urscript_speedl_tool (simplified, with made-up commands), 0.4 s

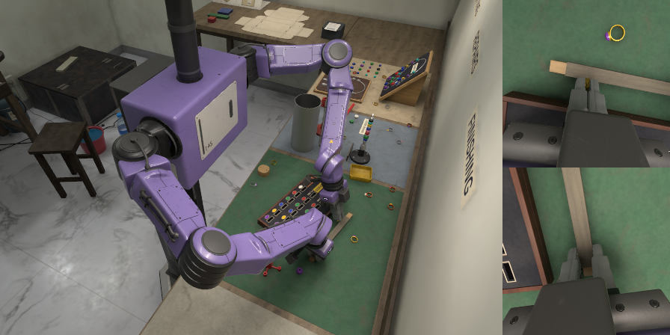R 191 913 541, 17 97 19, 75 0 -66, 19. L 283 898 676, 26 94 -23, -65 -1 -76, 5. Base. Camera 930, -1 70 71, 100 1 0

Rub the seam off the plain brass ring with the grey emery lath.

right: speedl(in_tool([0.000, 0.000, 0.000, 0.00, 0.00, 0.00]), a=5)
right: rq_move(255)
left: speedl(in_tool([0.019, 0.146, 0.005, 0.00, 0.00, 0.00]), a=5)
left: rq_move(255)
set_base([0.000, 0.000, 0.000])
